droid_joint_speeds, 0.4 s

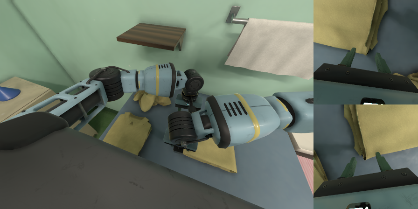R joints 120 8 -111 119 -100 80 110, 344 -20 57, 12 -13 -98, 2 -99 14, 58. L joints 102 10 -87 78 87 -84 -113, 503 -18 56, -13 -13 -98, -1 99 -13, 58. Torso joints 419. Base. Head 20 52. Camera 178 26 520, 58 21 -78, 35 -94 0

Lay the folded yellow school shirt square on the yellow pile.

[-0.11, -0.02, -0.10, -0.06, -0.14, -0.05, 0.01, 0.47, -0.09, -0.02, -0.04, -0.06, -0.07, 0.07, -0.03, 0.47, 0.000, 0.000, 0.000, 0.000, 0.00, 0.00]
